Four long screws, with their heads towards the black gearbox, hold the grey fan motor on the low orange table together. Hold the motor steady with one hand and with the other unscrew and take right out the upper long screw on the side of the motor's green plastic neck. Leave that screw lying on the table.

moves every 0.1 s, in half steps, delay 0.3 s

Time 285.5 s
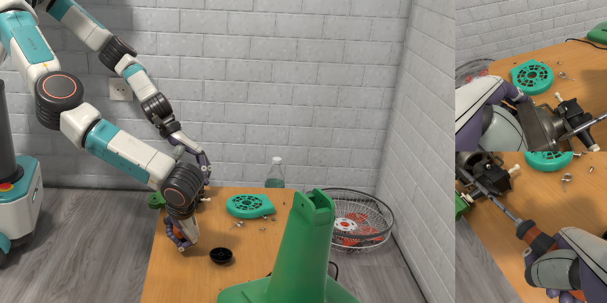C525 R468667487435575515572554543000t536578582i519532575m506528573r492526569l481529564e414585491 L479656543496588453400493496074t516492623i522402621m505405624r488406620l472409604e414593634

R502500504502500494500
R502500504500500494500
R502500504500500496500
R500498502500500496500
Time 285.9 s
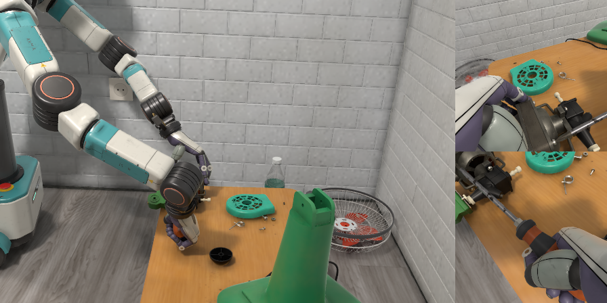C525 R468667488437576515574552543000t536578582i519532575m506528573r492526569l481529564e412585490 L479656543496588453400494496074t516492623i522402621m505405624r488406620l472409604e414593634

R500498502
R500500502
hold
hold
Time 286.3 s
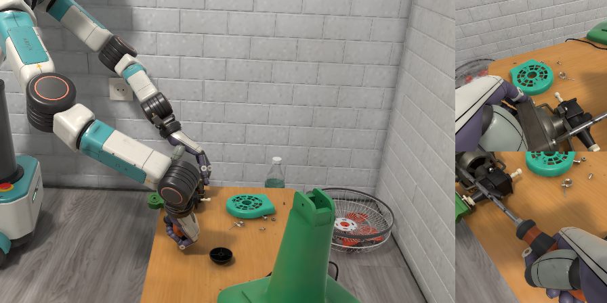C525 R468667488439578515575550543000t536578582i519532575m506528573r492526569l481529564e410585489 L479656543496588453400494496074t516492623i522402621m505405624r488406620l472409604e414593634

R504500502501500488500
R510504505501500474500
R514504505504500460500
R518504505505500448500
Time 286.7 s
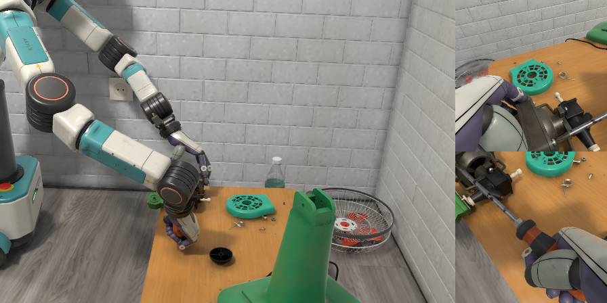C525 R469667489440579515576549543000t536578582i519532575m506528573r492526569l481529564e410585489 L479656543496588453400493496074t515492623i522402621m505405624r488406620l472409604e414593634

R522502505503500442500
R522500505503500442500
R522498505505500442500e440522495
R522496505505500440500
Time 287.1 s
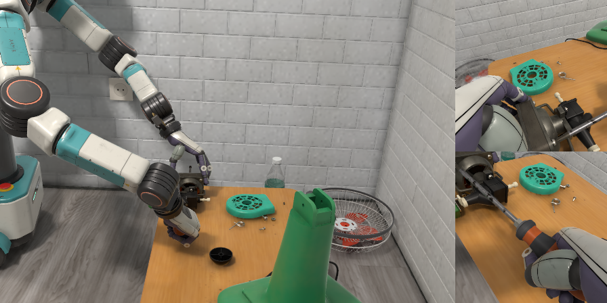C525 R473669489468593518587522544000t536578582i519532575m506528573r492526569l481529564e398585482 L479656543496588453400493496074t515492623i522403621m505405624r488406620l472409604e414593634

R522494505503500440500
R520494503503500442500
R518490503503500442500
R514490503503502442500
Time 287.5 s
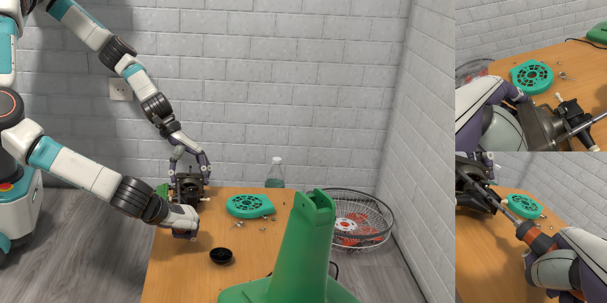C525 R480668490516596522586476544000t536578582i519532575m506528573r492526569l481529564e383594483 L479656543496588453400493496074t515492623i522403621m505405624r488406620l472409604e414593634

R514488503505502442500
R514486503505502442500
R514482503503500442500
R512482503503500444500
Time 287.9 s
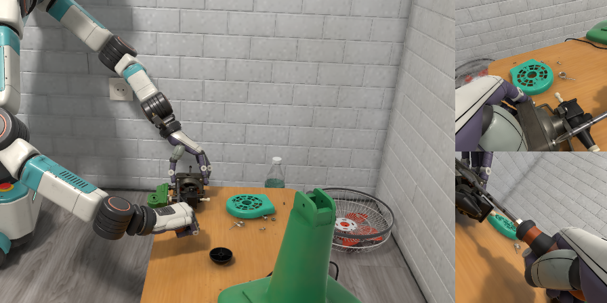C525 R485666490550583525571444543000t536578582i519532575m506528573r492526569l481529564e379605493 L479656543496588453400493496074t515492623i522403621m505405624r488406620l472409604e414593634

R508486502504502456500
R504492500503500472500
R502496498501500490500
R500500494500500504500 L496510500
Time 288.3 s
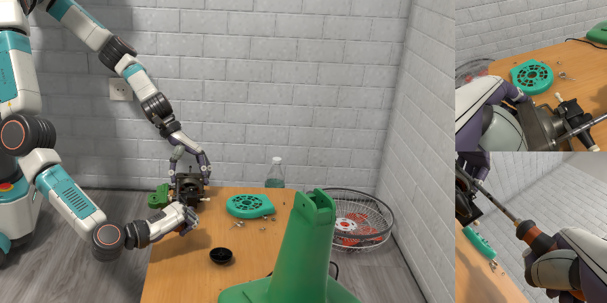C525 R489661490580554527542419540000t536578582i519532575m506528573r492526569l481529564e388612505 L479656543496588453400493496074t515492623i522403621m505405624r488406620l472409604e414593634

R496506492499500514500
R497508490497500524500
R492514492496500544500e437502473
R488518493497500560500e430488452
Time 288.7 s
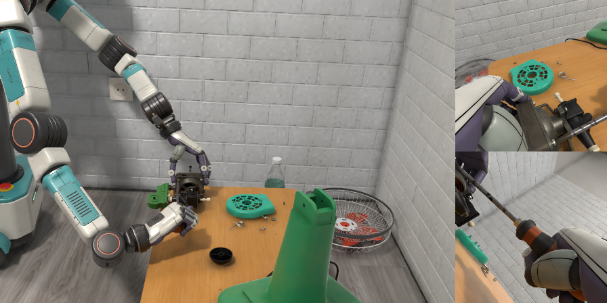C525 R489660490582550527537416540000t536578582i519532575m506528573r492526569l481529564e394610506 L479656543496588453400493496074t515492623i521403621m505405624r488406620l472409604e414593634

R484516497496500566500e445468437
R482516499494500568500e474446427
R480512499494500570500
R478510499496500570500
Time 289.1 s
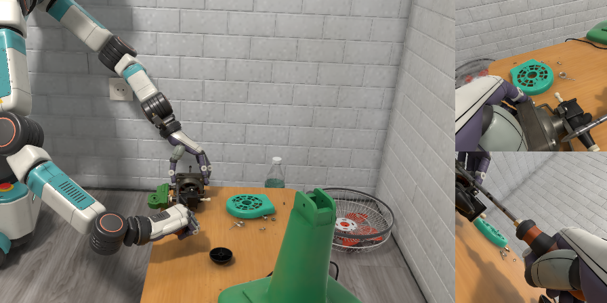C525 R486665488559577525564436542000t536578582i519532575m506528573r492526569l481529564e383609500 L479656543496588453400493496074t515492623i521402621m505405624r488406620l472409604e414593633

R476508499496500568500
R474504497496502568500
R472500497496502570500
R474498497494502570500
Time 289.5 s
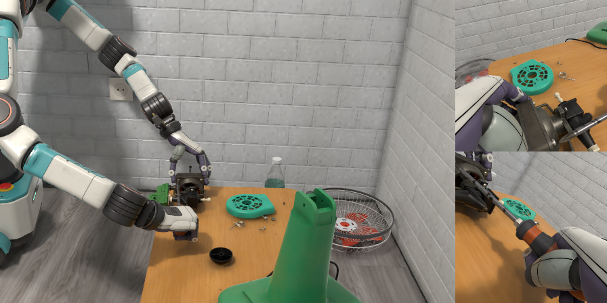C525 R479669488507598521588485545000t536578582i519532575m506528573r492526569l481529564e386591482 L479656543496588453400493496074t515492623i521402621m505405624r488406620l472409604e414593633

R476494497494500568500
R478492499496500566500
R484490503497500550500
R492492506498500530500
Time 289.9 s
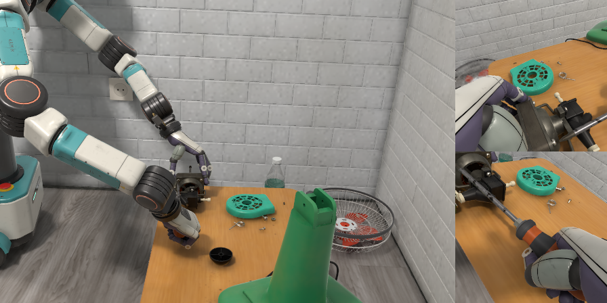C525 R472669487462591517586527544000t536578582i519532575m506528573r492526569l481529564e398585482 L479656543496588453400493496074t515492623i521402621m505405624r488406620l472409604e414593633

R496496506499500514500
hold
hold
hold
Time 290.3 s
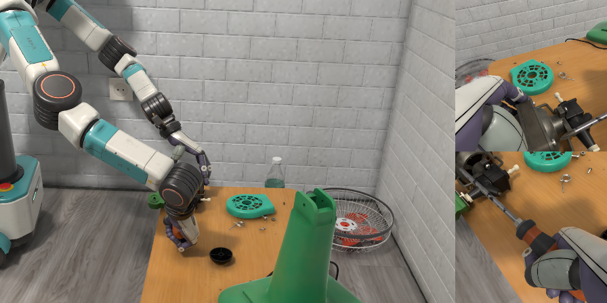C525 R468667487436575515573554542000t536578582i519532575m506528573r492526569l481529564e413584491 L479656543496588453400493496074t515492623i521402621m505405624r488406620l472409604e414593633

hold
R500500502
R500500504502500496500
R500500506502500494500
R502500504500500494500
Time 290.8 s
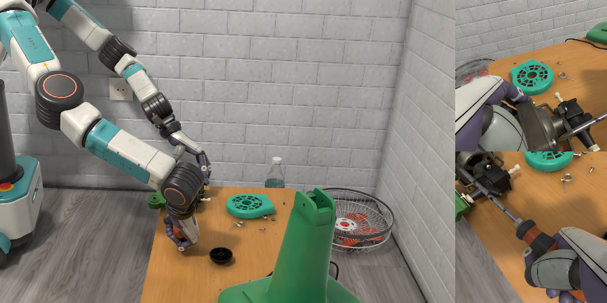C525 R468667487435575515572555542000t536578582i519532575m506528573r492526569l481529564e414584491 L479656543496588453400493496074t515492623i521402621m505405624r488406620l472409604e414593633

R502500504500500494500
hold
hold
R502500504
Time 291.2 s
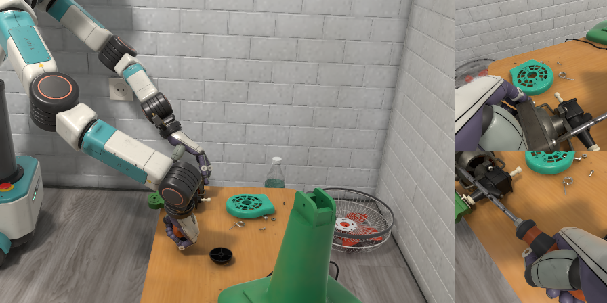C525 R468667488438577515574552543000t536578582i519532575m506528573r492526569l481529564e412585490 L479656543496588453400493496074t515492623i521402621m505405624r488406620l472409604e414593633

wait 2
R502500502
R502500500
hold
R500500502
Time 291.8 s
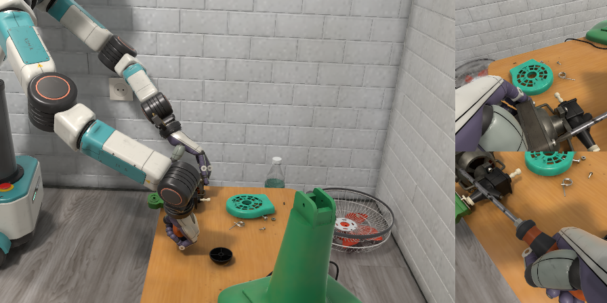C525 R468667488439577516575551543000t536578582i519532575m506528573r492526569l481529564e411585489 L479656543496588453400493496074t515492623i522403621m505405624r488406620l472409604e414593633

hold
R502500504
Lt503455486i498526502m501519499r499505500
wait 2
R500500502 Lr499507501
R500500500
